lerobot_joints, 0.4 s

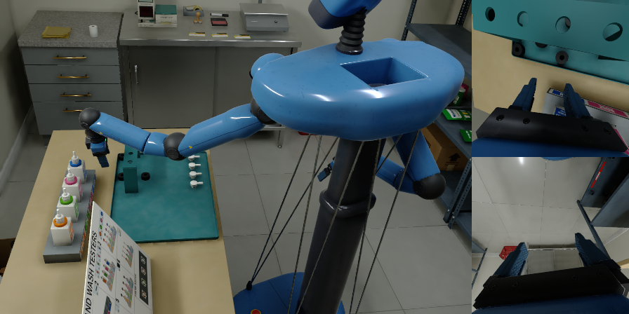R joints -4 -60 143 -3 -52 6, 211 -215 18, 52 0 -85, 0 100 0, 94. L joints 51 48 57 18 -103 27, 519 646 111, 23 -18 -95, -92 27 -28, 54. Torso joints 683. Base. Camera -945 868 1160, 72 -39 -58, -43 -90 7
{"right_j1.pos": -4.4, "right_j2.pos": -60.1, "right_j3.pos": 143.1, "right_j4.pos": -3.1, "right_j5.pos": -51.7, "right_j6.pos": 5.7, "right_grip.pos": 100, "left_j1.pos": 50.6, "left_j2.pos": 47.7, "left_j3.pos": 56.9, "left_j4.pos": 17.8, "left_j5.pos": -103.5, "left_j6.pos": 26.5, "left_grip.pos": 57, "t1.pos": 682.8, "forward.pos": 0.0, "left.pos": 0.0, "turn_left.pos": 0.0}

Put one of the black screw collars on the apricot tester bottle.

{"right_j1.pos": -4.3, "right_j2.pos": -60.1, "right_j3.pos": 143.1, "right_j4.pos": -3.1, "right_j5.pos": -51.7, "right_j6.pos": 5.6, "right_grip.pos": 100, "left_j1.pos": 47.6, "left_j2.pos": 55.1, "left_j3.pos": 36.8, "left_j4.pos": 13.5, "left_j5.pos": -106.0, "left_j6.pos": 40.6, "left_grip.pos": 57, "t1.pos": 682.8, "forward.pos": 0.0, "left.pos": 0.1, "turn_left.pos": 0.0}
